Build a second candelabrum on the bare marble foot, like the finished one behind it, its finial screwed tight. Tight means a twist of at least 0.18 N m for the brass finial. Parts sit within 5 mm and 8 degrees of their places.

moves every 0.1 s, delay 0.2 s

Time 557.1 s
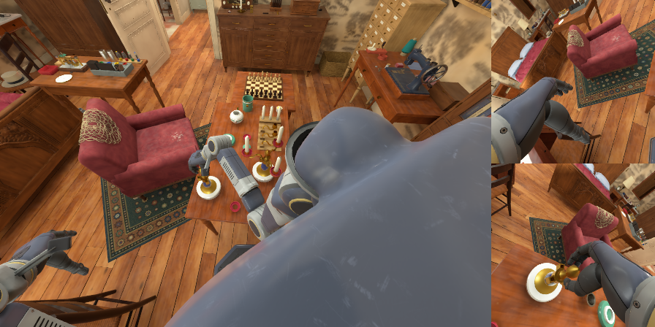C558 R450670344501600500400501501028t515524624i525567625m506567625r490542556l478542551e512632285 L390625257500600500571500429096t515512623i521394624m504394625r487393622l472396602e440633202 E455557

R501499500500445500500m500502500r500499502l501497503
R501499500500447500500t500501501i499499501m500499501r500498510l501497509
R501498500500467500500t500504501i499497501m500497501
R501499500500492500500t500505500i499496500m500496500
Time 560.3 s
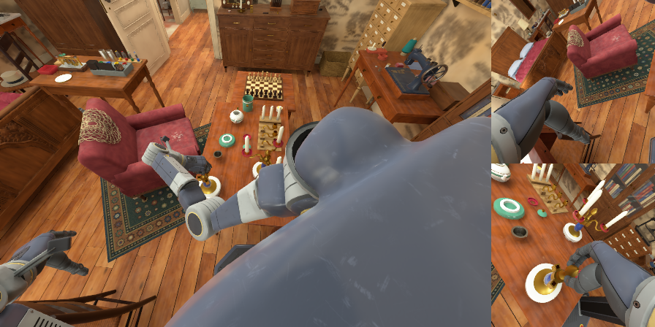C558 R450669344500600501593500536019t516530624i524564626m506565626r490542556l478542551e478614275 L391624256500600500571500429096t515512623i521394624m504394625r487393622l472396602e440633202 E455557

R500500497499454500500t499498500i500502500m500502500
R501500498499446500500t499497500i500503500m500503500
R501499499500445500500t499496500i500503500m500504500
R501499499500445501500
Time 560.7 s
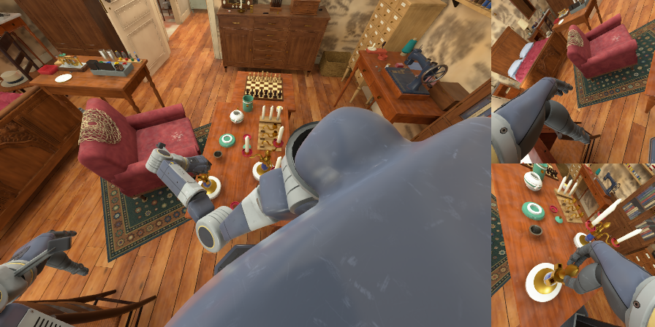C558 R450670344500600500565500576024t517528624i525567626m506567626r490542556l478542551e493624268 L391625256500600500571500429096t515512623i521394624m504394625r487393622l472396602e441633202 E455557

R501500500500445500500
R501500500500446500500i500501500r500499502l500499501
R502500500500448500500m500499500r500497503
R503499500500451501500t499499500i499500500r500499506l501498505e526504511
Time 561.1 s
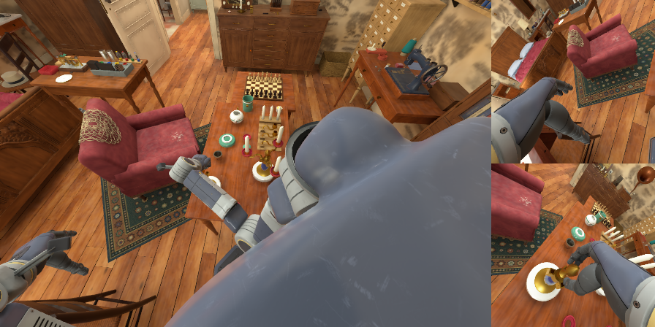C558 R450669344501600500486500599030t516525624i524569626m506571626r490542556l478542551e517634270 L390625257500600500571500429096t515512623i521394624m504394625r487393622l472396602e440633203 E455557

R502500500499454501500r500499504l501499503e512502512
R502501500499455500500r500500503l501499506e499500513
R501500501500455500500r500500502e489499516
R501500501500453501500r500500502l500499504
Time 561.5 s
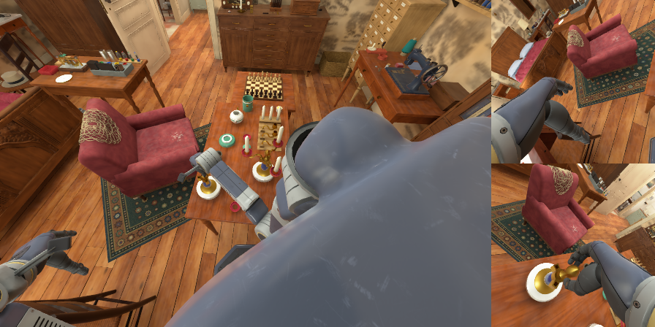C558 R450669343501600500423500564030t515524624i524570626m506570626r490540561l478540555e523635275 L390625257500600500571500429096t515512623i521394624m504394625r487393622l472396602e440633202 E455557

R502500501499450500500r500500502l500500502
R501499500500447500500r500500502
R500499501500445501500r500500502
R501499501500445500500
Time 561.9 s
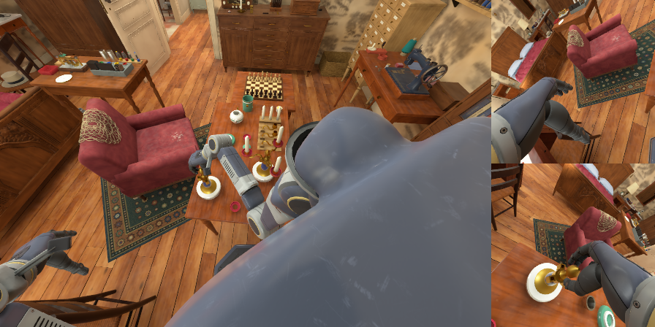C558 R450670344501600500400501495031t515524624i524570626m506570626r490540564l478539559e511632286 L390625257500600500571500429096t515512623i521394624m504394625r487393622l472396602e440633202 E455557

R501499500500445500500r500500501
R501499500500452500500t500505500i500494500m500494500
R502498500500475500500
R502499499500496500500t500505500i500493499m500494499
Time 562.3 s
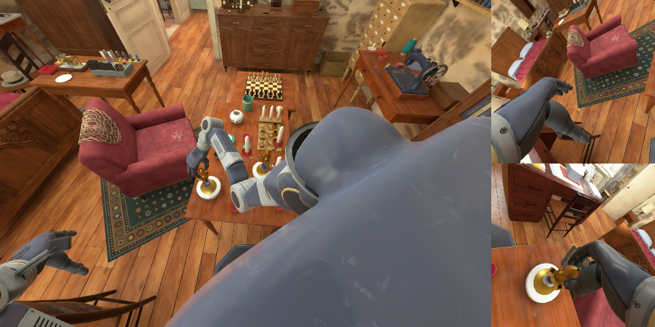C558 R450670344500600500436500423030t515524624i524569626m506570626r490540566l478539560e501623303 L391625256500600500571500429096t515512623i521394624m504394625r487393622l472396602e440633202 E455557

R501499498500505500500t500499500i500498499m500494499
R501499499500512500500t500504499i500497499m500497499
R501500499500529500500t501510497i499496499m500496498r500500498l501500498
R501500499500546500500t502513497i499495499m500496498r500500497
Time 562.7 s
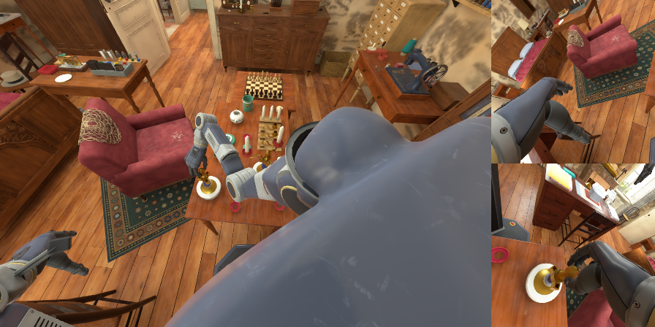C558 R450669344500600500442500418023t514526625i524564625m506563626r490540566l478539560e501624303 L391625256500600500571500429096t515512623i521394624m504394625r487393622l472396602e440633202 E455557

R501500498500553500500t503511497r500500497l501500497
R501500498500554500500t503511497m500495498r500500497
R501500498500553500500t504513497i499494499r500500497l501500498
R501500497501552500500m500494498r500500497l500500498
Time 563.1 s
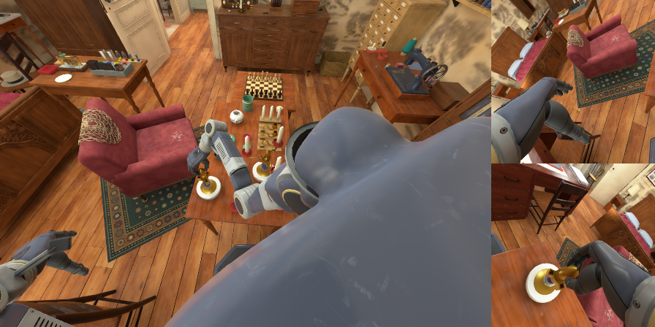C558 R450669344500600500404500473020t514528624i523563625m506563625r490540563l479539557e511632286 L391625256500600500571500429096t515512623i521394624m504394625r487393622l472396602e440633202 E455557

R501499497501549500500i499493498r500500497l500500498e527505474
R501500497500546500500l500500498e517502480
R500500497500545500500m499493497r500501497l500501498e508501485
R500499497501545500500e497499488
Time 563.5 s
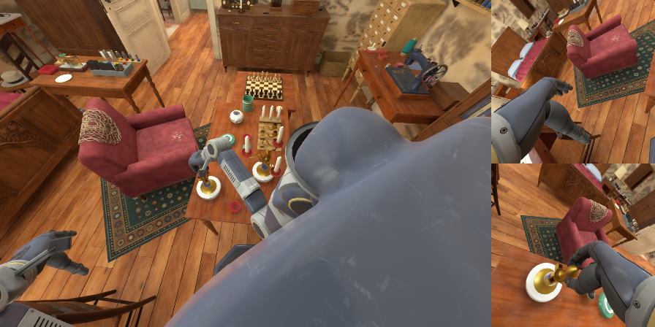C558 R450669344500600500412500548020t514529624i524564626m507564626r490540559l479539554e523635275 L390625256500600500571500429096t515512623i521394624m504394625r487393622l472396602e440633202 E455557

R500499497501546500500e484497487
R500500497500549499500r499501499l500501498
R499500497500553499500
R499500498500554499500
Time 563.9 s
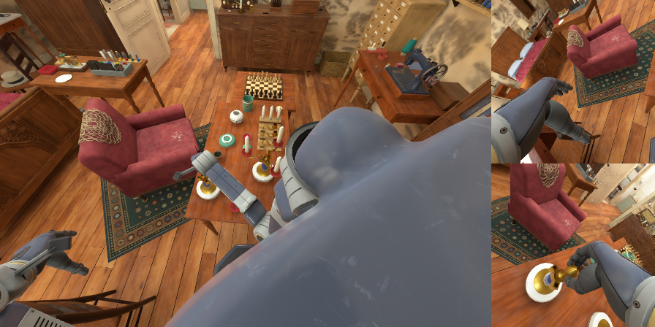C558 R450670344499600500464500593020t515529624i524564626m506564625r490541557l479540552e518634269 L390625256500600500571500429096t515512623i521394624m504394625r487393622l472396602e440633202 E455557

R499499498500554499500r500502499
R499499498500554499500
R499499498500554500500
R499499498500554500500e444462520
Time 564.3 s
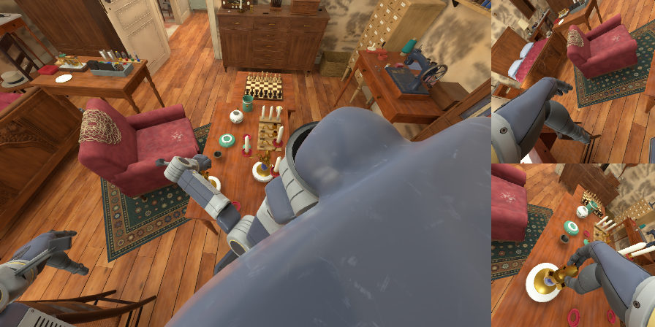C558 R450670344500600500544500590020t515529624i524564626m506564625r490542556l478541551e494625267 L390625257500600500571500429096t515512623i521394624m504394625r487393622l472396602e440633202 E455557

R499499499499547499500
R499498499499526499500
R500498498500508500500
R500498498
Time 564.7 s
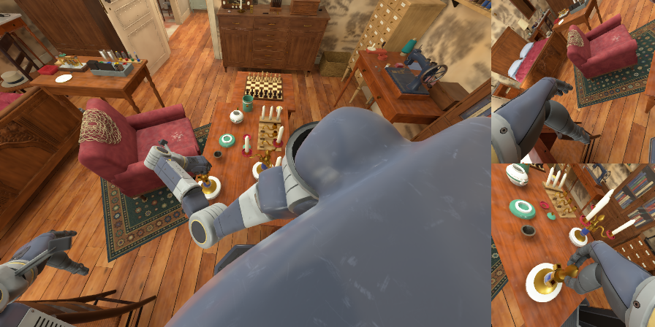C558 R450670344500600500592500538020t515529624i524565626m506564625r490543556l478541551e477613275 L391625257500600500571500429096t515512623i521394624m504394625r487393622l472396602e441633202 E455557

hold
R500499499499499500500t501507498i499494498m500496498
R500499499499496500500t500502500i500499500m500499500
R500499499500488500500t500499500i500501500m500501500
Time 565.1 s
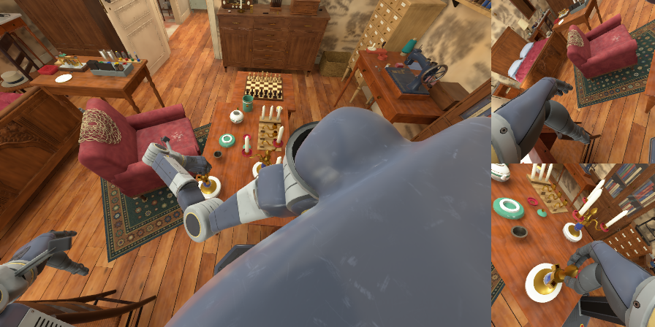C558 R450670344500600501593500536020t516529624i524565626m506563625r490543556l478541551e477612275 L391625256500600500571500429096t515512623i521394624m504394625r487393622l472396602e440633202 E455557

R500500498500469501500t500498500i500502500m500503500
R500500498500453501500t500496500i500503500m500504500
R501499499500446500500i500502500
R501499500500445500500m500502500
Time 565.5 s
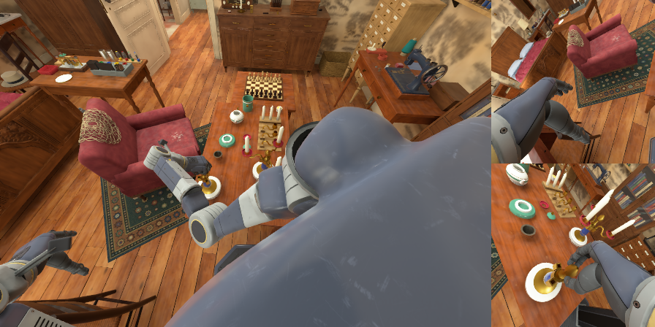C558 R450670343500600500577500564025t516528624i524568626m505566625r490543556l478541551e488621268 L391625257500600500571500429096t515512623i521394624m504394625r487393622l472396602e441633202 E455557

R501500500500445500500e555524499
R502500500500446500500
R502500500500446500500
R502499500500446500500i500501500r500500501l500500501
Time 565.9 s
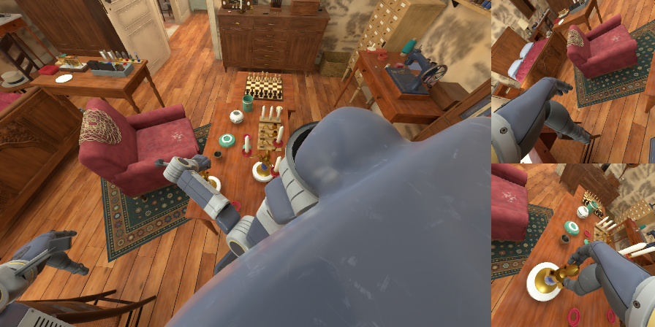C558 R450670344500600500503500600030t516525624i524570626m505569626r490543556l478541551e512632268 L390625257500600500571500429096t515512623i521394624m504394625r487393622l472396602e440633203 E455557

R502499500500450500500t499500500r500498504l500499503e525505514
R502500500500454501500i500500499m501500500r500499503l501497504e511502514
R502502500499455500500r500498506l501498505e497500514
R501501500499455500500e486499518
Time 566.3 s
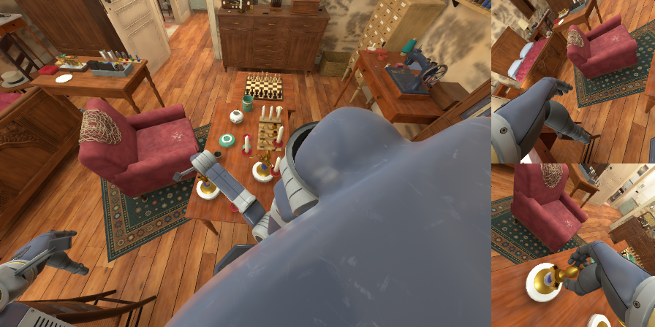C558 R450669344501600500431500572030t516525624i524570626m505569626r490542558l478541553e523635273 L390625257500600500571500429096t515512623i521394624m504394625r487393622l472396602e440633202 E455557

R501500501499453501500r500500504l501500503
R501499501500449501500r500500502l500500502
R501499500500446500500r500500502l500500502
R501499500500445500500r500500502
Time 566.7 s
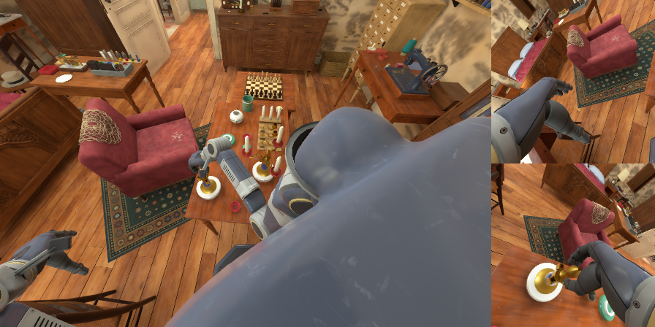C558 R450670344500600500401500510030t515525624i524570625m506569626r490541564l479539558e514633283 L390625257500600500571500429096t515512623i521394624m504394625r487393622l472396602e440633202 E455557

R501499501500445500500
R501499501500445500500r500500501
R501498500500457500500t500505500i500496500m500494500
R502498500500482500500
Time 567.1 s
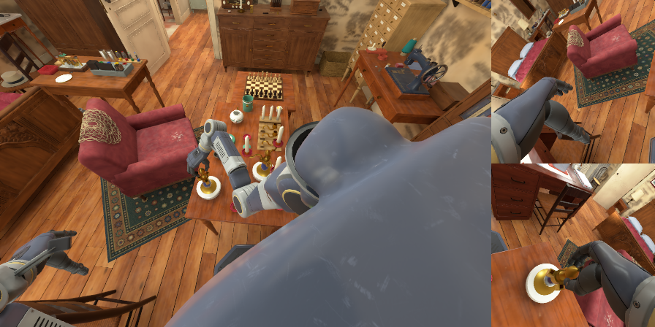C558 R450670344500600500426500432030t515525624i524570625m506569626r490541566l478539559e502625301 L390625257500600500571500429096t515512623i521394624m504394625r487393622l472396602e440633202 E455557

R501499499500501500500t500505500i500496500m500494500
R501500498500507500500t500499500i500496501m500499500
R501500498500516500500i500496500m500499499
R501500499500535500500i500494500
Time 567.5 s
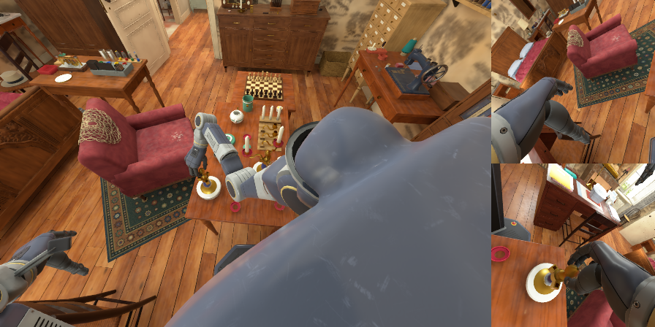C558 R450669344500600500444500417023t515527625i524565625m506565626r490541566l479539559e500623303 L391625256500600500571500429096t515512623i521394624m504394625r487393622l472396602e440633202 E455557

R501500499500549500500i500493500
R501499499500553500500t500505499i499498499m500497499
R501500500501553500500t501510498i498497498m500495498r500500498l500501499
R502500500501553500500t502515496i498496497m499492497r500500497l501500497
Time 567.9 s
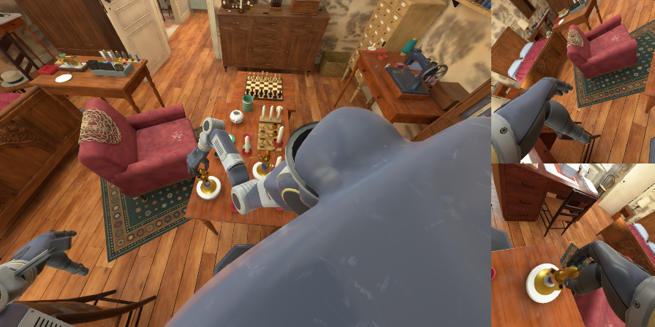C558 R450670344501600500408500460022t515526625i525560626m507565626r490541566l479539559e509631289 L391625256500600500571500429096t515512623i521394624m504394625r487393622l472396602e440633202 E455557

R501499499500551501500i499494498l501501497
R501499499500548501500t501512497i499493498r500500497e525504478
R501499499500546500500t501511497m500491497r500500497l501501498
R501499499500545500500l500500498e505500488
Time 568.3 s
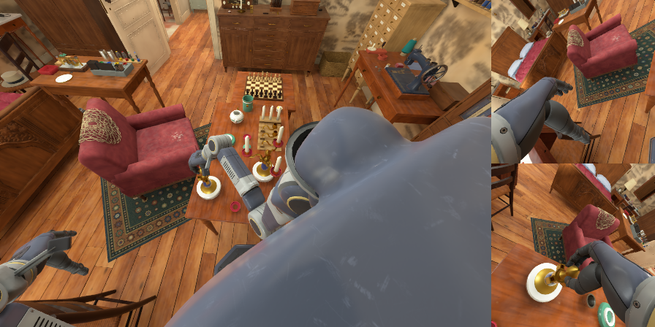C558 R450670344500600500407500537020t515529624i524562625m506565626r490540563l479540556e523635276 L390625257500600500571500429096t515512623i521394624m504394625r487393622l472396602e440633202 E455557

R501499499500545500500r500500497l500500498e491499487
R501499499500548499500
R501500498500551499500r500501497l500501498e465494488
R501499498500553499500
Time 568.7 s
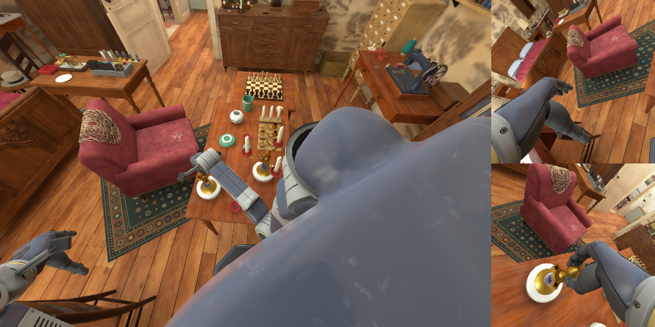C558 R450670344500600500452500588020t515529624i524562625m506565626r490540560l479540554e521634271 L391625257500600500571500429096t515512623i521394624m504394625r487393622l472396602e440633202 E455557

R501499498499554500500t500509498m500492497r500501498l500501498
R501499498499555500500t500510498m500491497
R501499497500555499500r499501499l500501499
R501499497499554499500t500511497
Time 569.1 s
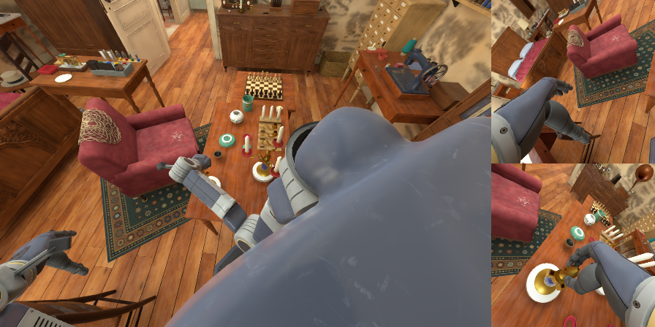C558 R450670344499600500530500595020t515529624i525562625m506565626r490541557l478541552e499628267 L391625256500600500571500429096t515512623i521394624m504394625r487393622l472396602e440633202 E455557

R501499498499554500500r500501499
R501499498499542499500
R501498497499520499500
hold
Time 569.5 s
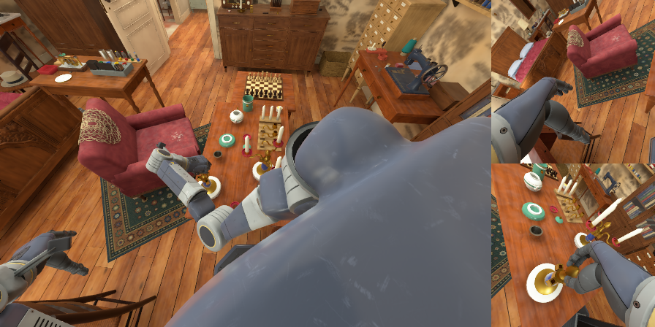C558 R450670344500600501589500545019t516530624i525562626m506565626r490542556l478542551e479614275 L391625256500600500571500429096t515512623i521394624m504394625r487393622l472396602e441633202 E455557

hold
R501499498500500500500
Rt498510497
hold
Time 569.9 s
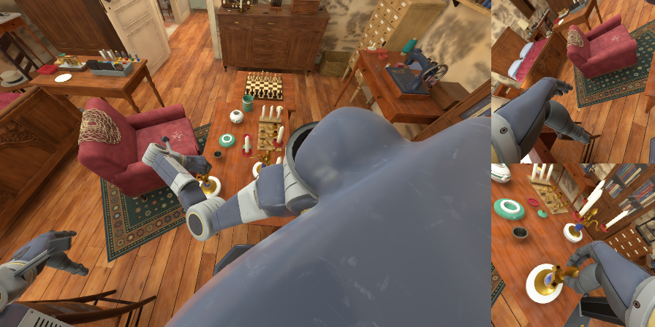C558 R450670344500600501593499536019t516529624i525562626m506565626r490543556l478542551e478614275 L391625256500600500571500429096t515512623i521394624m504394625r487393622l472396602e440633202 E455557

hold
R500499497498497500500t498509498i498494498m500493497
R500499497498491501500t499504499i499497499m500497499
R500500496498473501500t500499500i500501500m500501500
